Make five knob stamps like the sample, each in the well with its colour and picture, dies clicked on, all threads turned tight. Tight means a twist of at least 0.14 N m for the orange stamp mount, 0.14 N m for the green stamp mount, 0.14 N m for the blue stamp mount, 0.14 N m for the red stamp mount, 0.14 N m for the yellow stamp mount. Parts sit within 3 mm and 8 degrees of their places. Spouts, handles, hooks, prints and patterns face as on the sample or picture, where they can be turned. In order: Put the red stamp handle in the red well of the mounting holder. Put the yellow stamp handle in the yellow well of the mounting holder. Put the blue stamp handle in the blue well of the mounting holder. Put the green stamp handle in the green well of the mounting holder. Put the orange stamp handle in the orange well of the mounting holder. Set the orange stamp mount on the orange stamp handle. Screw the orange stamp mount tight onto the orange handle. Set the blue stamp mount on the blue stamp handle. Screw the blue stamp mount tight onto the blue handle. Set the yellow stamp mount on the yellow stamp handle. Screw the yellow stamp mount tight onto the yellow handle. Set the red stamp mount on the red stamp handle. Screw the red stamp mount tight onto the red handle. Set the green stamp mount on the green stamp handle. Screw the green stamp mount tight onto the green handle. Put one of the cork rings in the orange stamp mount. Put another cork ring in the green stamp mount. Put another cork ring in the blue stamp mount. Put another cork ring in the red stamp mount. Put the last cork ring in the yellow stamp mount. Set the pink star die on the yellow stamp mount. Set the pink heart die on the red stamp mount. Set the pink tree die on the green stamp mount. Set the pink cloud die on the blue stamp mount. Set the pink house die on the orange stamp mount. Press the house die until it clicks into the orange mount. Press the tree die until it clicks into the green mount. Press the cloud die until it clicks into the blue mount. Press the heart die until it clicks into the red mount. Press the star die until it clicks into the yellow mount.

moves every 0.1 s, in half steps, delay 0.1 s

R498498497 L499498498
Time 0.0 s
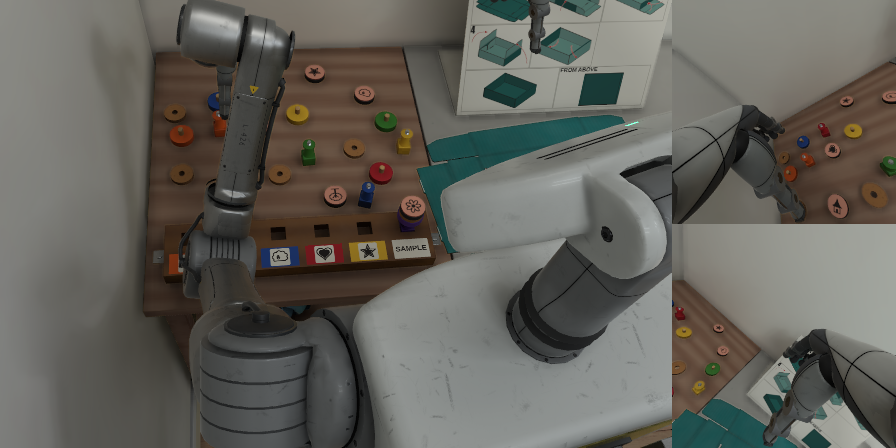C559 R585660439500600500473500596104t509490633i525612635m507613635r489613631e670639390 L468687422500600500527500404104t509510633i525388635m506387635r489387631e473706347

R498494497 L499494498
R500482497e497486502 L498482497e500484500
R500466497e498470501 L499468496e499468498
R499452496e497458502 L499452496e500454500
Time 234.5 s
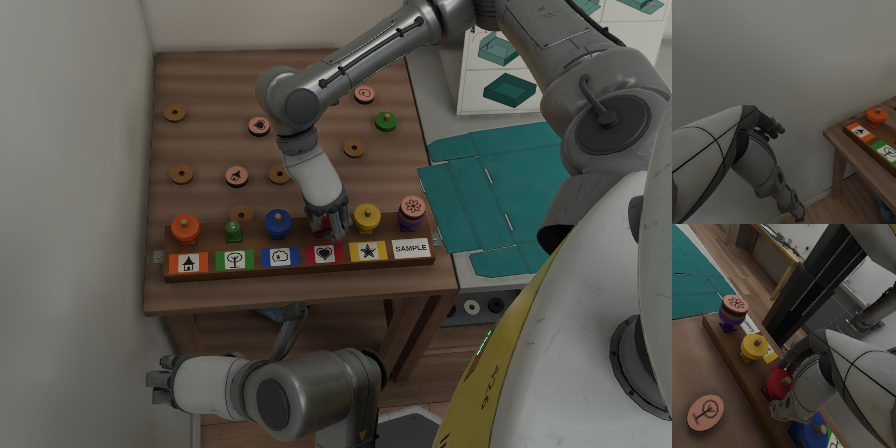C559 R513720380500600500553500415049t513518634i525583635m507583635r489543572e569633423 L475700307497594535600502504104t509510633i525388635m506387635r489387631e518707223

R499498496502506499500t501505500i500495500m500495500
R500498497500508500500
R502498499500514500500t501504500i500495500m500495500
R502498499501550502500t499500500i501500500m500499500
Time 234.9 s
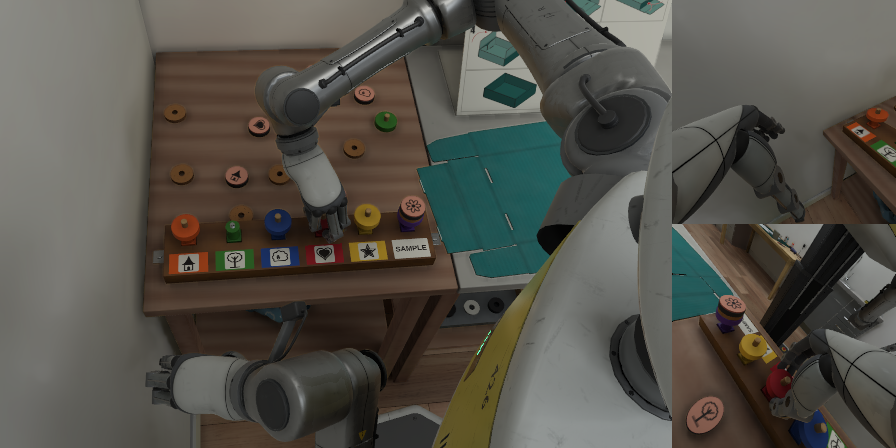C559 R512720380501600500550500414041t514522634i525579635m507579635r489543572e570633423 L475700307497594535600502504104t509510633i525388635m506387635r489387631e518707223

R503498498501590502500t501511498i500496499m500495498r500501498
R503498498500610503500t502522495i499491498m500491497r500500497
R503498498498614501500t502528492i498487497m500487496r500500497
R502498499500610503500t502526493i498487497r500500497
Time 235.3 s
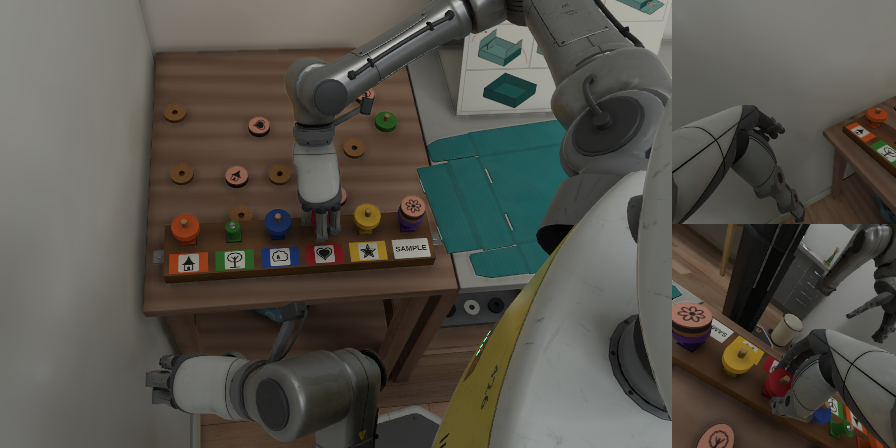C559 R512720380501600500490501401038t514524634i526578635m507578635r489543569e588629425 L475700307497594535600502504104t509510633i525388635m506387635r489387631e518707223

R503498498501604502500t502527493i498485497m499486496r500500497
R502498496500600503500t502526493r500500497e592524478
R502498493500594503500t502526493r500501497
R504498492500596503500t502526492r500501497
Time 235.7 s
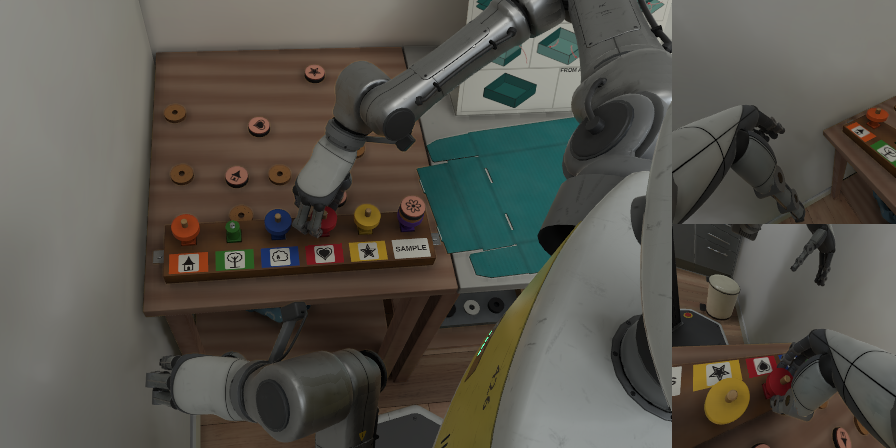C559 R512720380502600500432501427037t514525634i526578635m506578635r489543566e601629423 L475700306497594535600502504104t509510633i525388635m506387635r489387631e518707223

R501498492501604504500t502527492r500501497e601638418
R499498493502612503500t502527492r500501497
R500498497502618503500t502528492
R500498497502620503500t502528492r500501498
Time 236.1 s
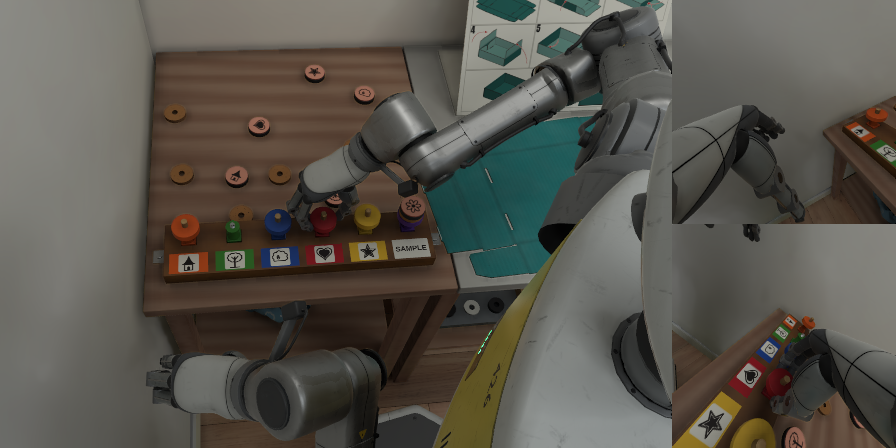C559 R512720379501600499401501489037t514524634i526577635m506577635r489545562e619653408 L475700307497594535600502504104t509510633i525388635m506387635r489387631e518707223

R500498500504620502500t502528492i498489497m500485495r500501499
R500498500503618500500t502527492r500501499
R501498502503618498500t502524493i497493498e410624367
R503498500503608498500t501524494
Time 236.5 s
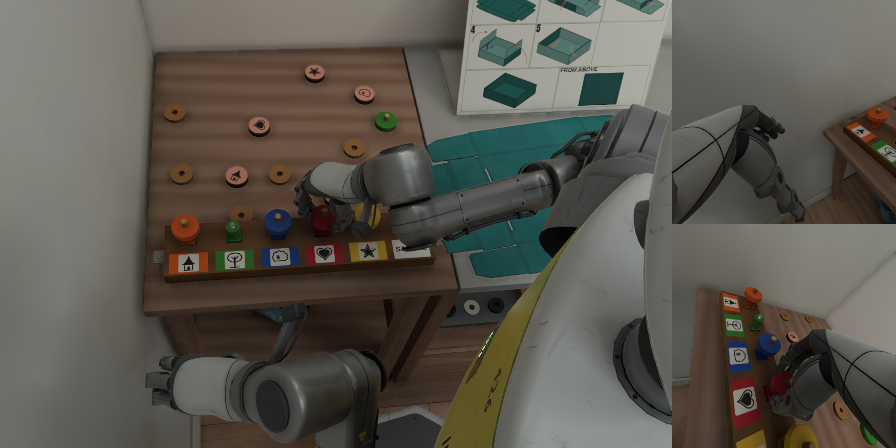C559 R512720378498600498432500573034t515526634i526572634m508580636r489546560e612692373 L475700306497594535600502504104t509510633i525388635m506387635r489387631e518707223

R506500501503578498500t501522494i498495499m499483494
R508500501503546498500t501522494m499482494
R511500501502520496500t501518495m498484495
Rt500517495
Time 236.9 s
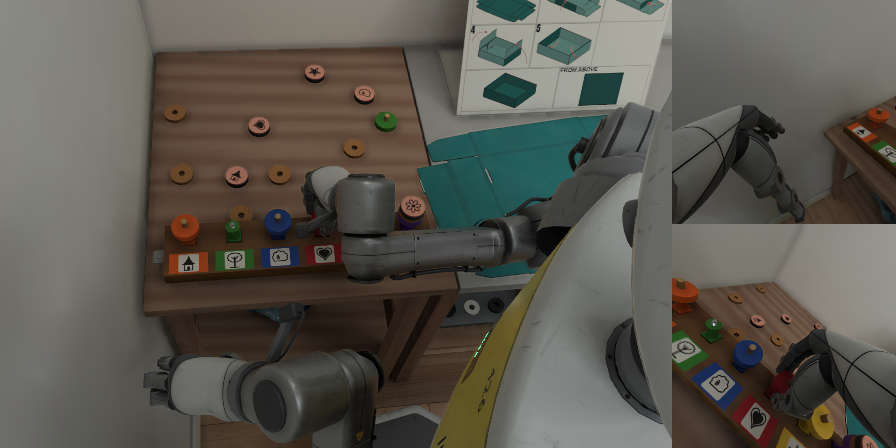C559 R511720379498600500473499596033t515528633i526573635m509581636r489546560e601700362 L475700306497594535600502504104t509510633i525388635m506387635r489387631e518707223

Rt500517495m497482494
R510500500t501517495m498481494
Rt500512497i499496499m499488496
R510498500t500503500i500499500m500497500
Rt500499500i500501500m500501500
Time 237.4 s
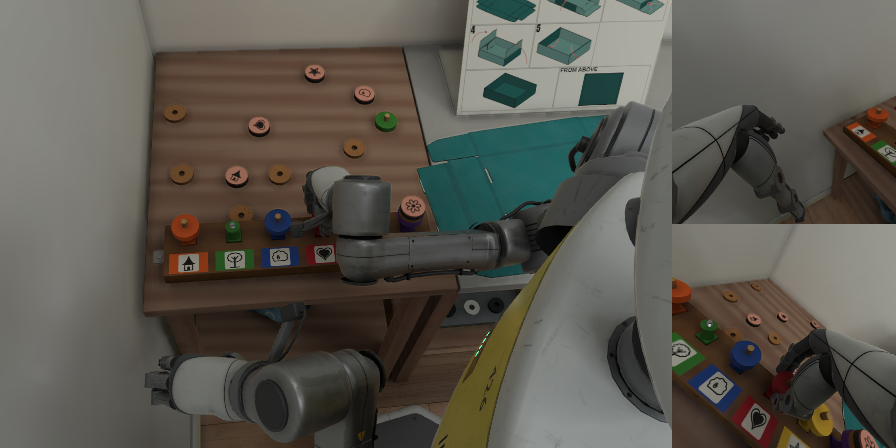C559 R511720379499600500474499597034t515527633i526574635m509582636r489546560e601700361 L475700306497594535600502504104t509510633i525388635m506387635r489387631e518707223

hold
R507496499i499500500m500500499
R504496499500500500500t500500499m500500499
R502492499t500498500i499501500m500503500e497498510
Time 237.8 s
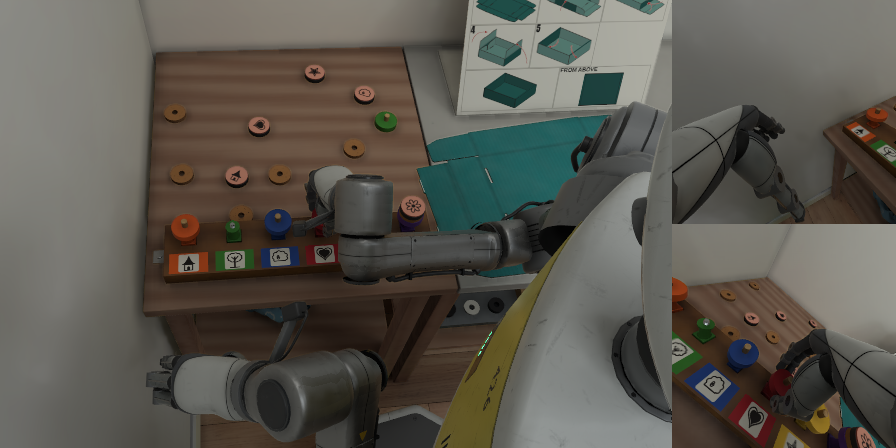C559 R512719379499600500475500597040t514525634i527578635m509584636r489546560e601700361 L475700307497594535600502504104t509510633i525388635m506387635r489387631e518707223

R502482499t499492500i499506499m499506499r500498504
R504470505500496500500t498487500i498511499m499508499r500499506
R511466520500492500500t498486500i499514499m499509499r500499507
R522470544500490500500i500510500r500499506
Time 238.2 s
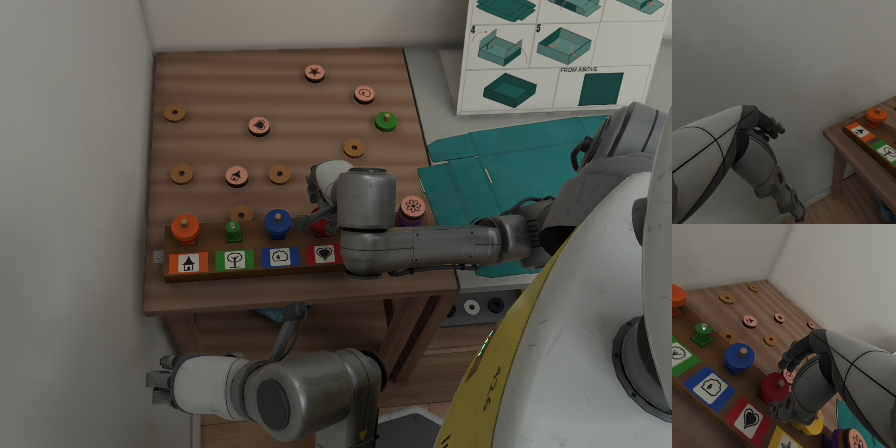C559 R513715381499600500473500596062t512513633i525589635m508592635r489545566e601699364 L475700307497594535600502504104t509510633i525388635m506387635r489387631e518707223

R534484572500488500500i500504501r500499505e554466546
R545500592500488500500m499499501r500499503e577454552
R548512600502488499500e583448547
R548516600502488499500e582446540
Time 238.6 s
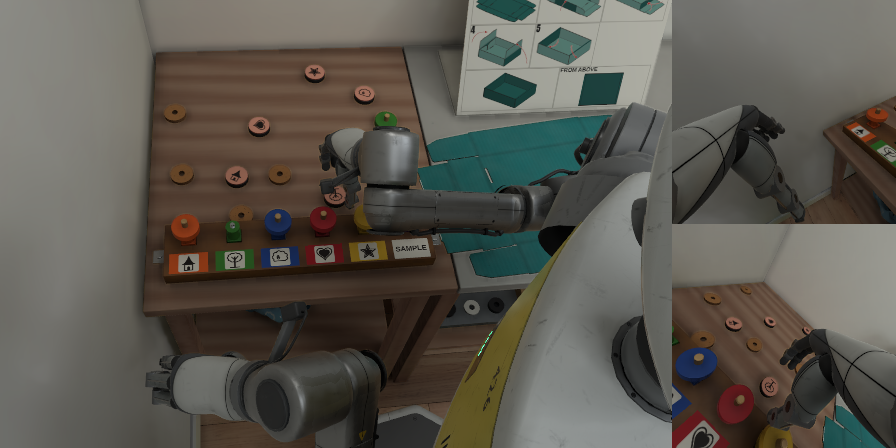C559 R520714396500600500466500594070t512508633i525593636m507595635r489544571e610693372 L475700307497594535600502504104t509510633i525388635m506387635r489387631e518707223

R547518598501488502500m500499500r500500501e577446533
R547520598501488502500e571446528
R550520598503488500500e564446526
R550520598503488500500e555444525
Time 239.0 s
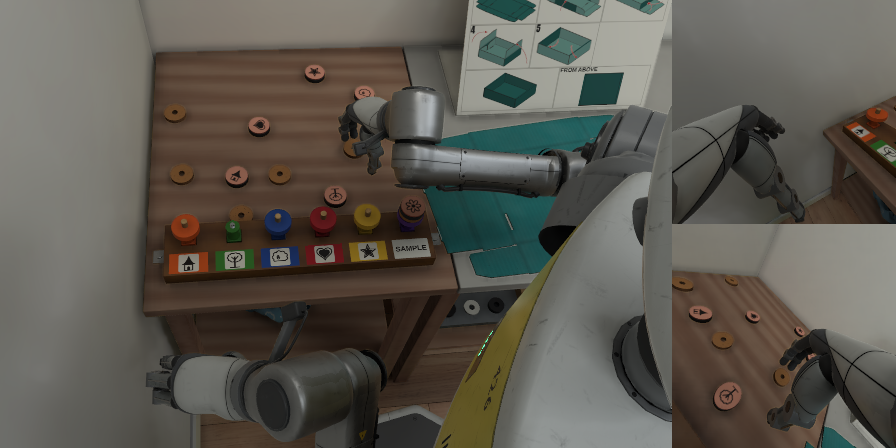C559 R529718416500600500458500591069t512508633i525593636m507593636r489544572e625682379 L475700307497594535600502504104t509510633i525388635m506387635r489387631e518707223

R548522600501488502500
R547522598501488502500
R543522591501488502500
R538522577503488500500
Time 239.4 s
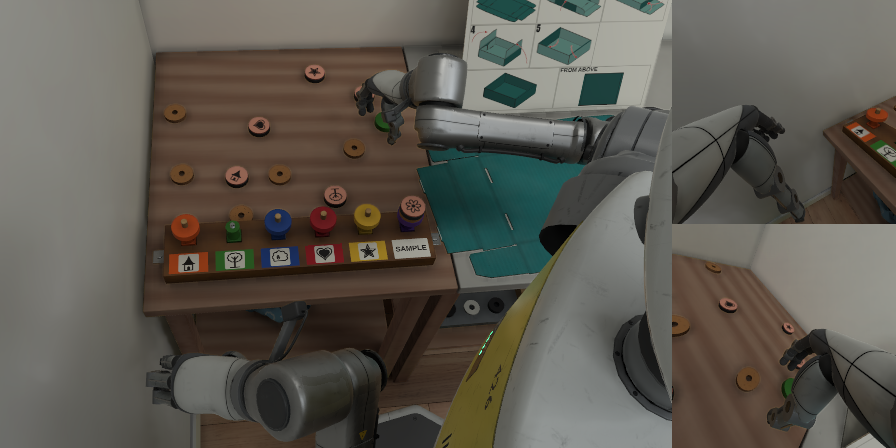C559 R539723437500600500450500586069t512508633i525593636m507593636r489544572e635671384 L475700307497594535600502504104t509510633i525388635m506387635r489387631e518707223

R530522558503488500500
R519518536502490499500
R510510515
R502502503
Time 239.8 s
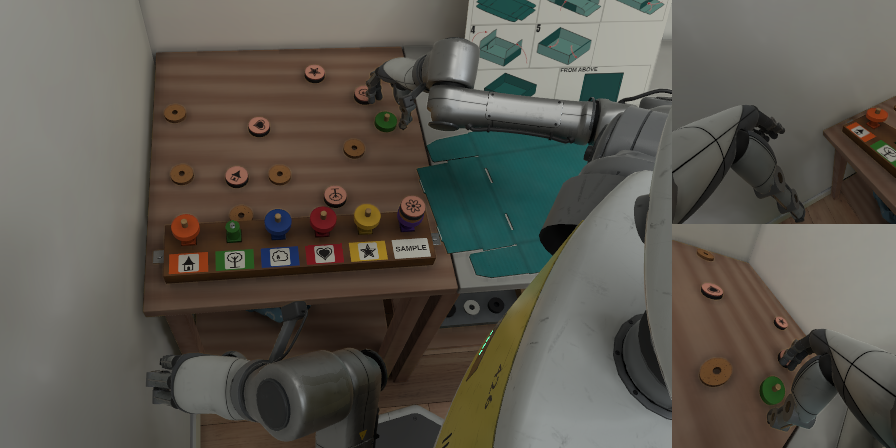C559 R544727448500600500443500582069t512508633i525593636m507593636r489544572e637665388 L475700307497594535600502504104t509510633i525388635m506387635r489387631e518707223

R502498499501500502500
hold
hold
R503516498t501504501i500498500m500497500
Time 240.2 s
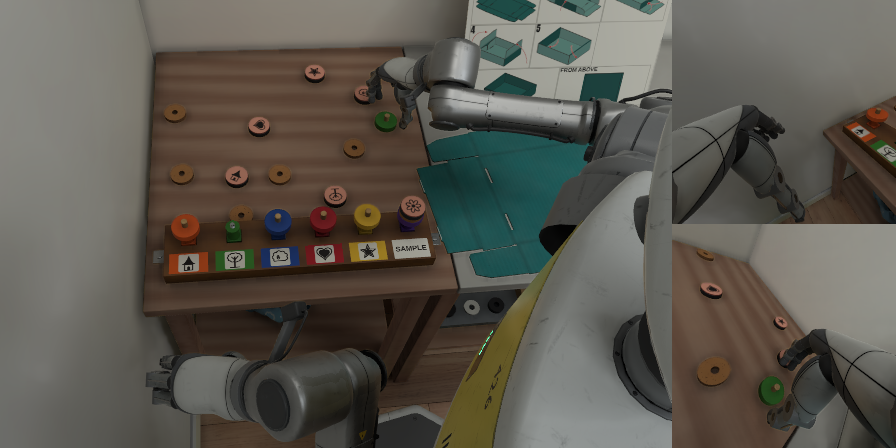C559 R544727448500600500443500582069t512508633i525593636m507593636r489544572e638665388 L475700307497594535600502504104t509510633i525388635m506387635r489387631e518707223

R503532498503500500500t501507501i500495500m500494500
R500538497t502510501i500492500m500491500
R500532497t502511500i500490500m500490500
R500518497t502509500i500489500m500489500
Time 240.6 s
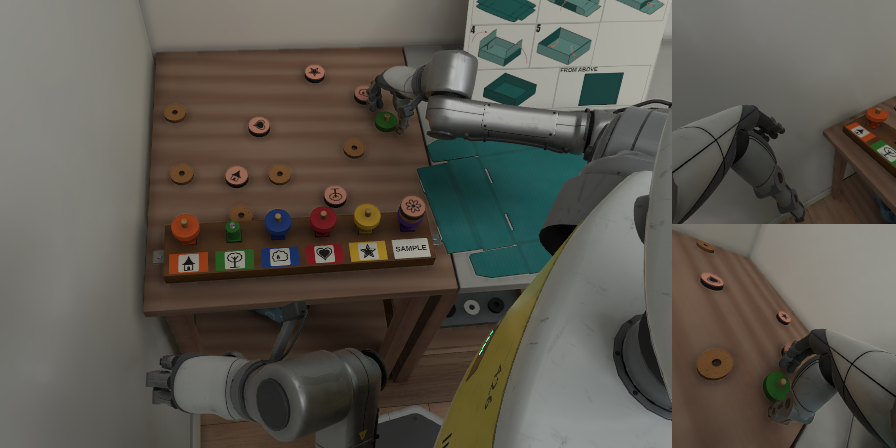C559 R544734448500600501443499582054t513516635i525587636m507586636r489544572e637669386 L475700307497594535600502504104t509510633i525388635m506387635r489387631e518707223

Rt501504500i500495500m500494500
Ri500495500m500495500
R500500500t501504500i500497500
R499492498t501505500
